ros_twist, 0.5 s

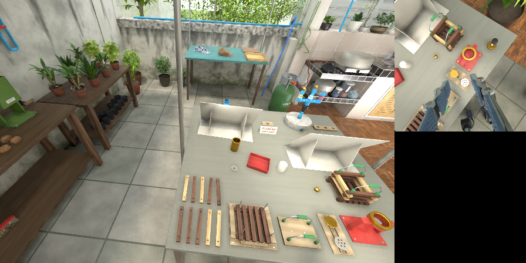R 570 12 401, 33 0 -94, -1 -100 -1, 48. Base. Camera -69 369 864, 56 49 -67, 69 -73 4

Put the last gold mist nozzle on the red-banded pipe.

twist: {linear: {x: 0.125, y: 0.108, z: -0.163}, angular: {x: 0.01, y: -0.06, z: 0.16}}
gripper: {position: 0.048}
cmd_vel: {linear: {x: 0.000, y: 0.000}, angular: {z: 0.000}}
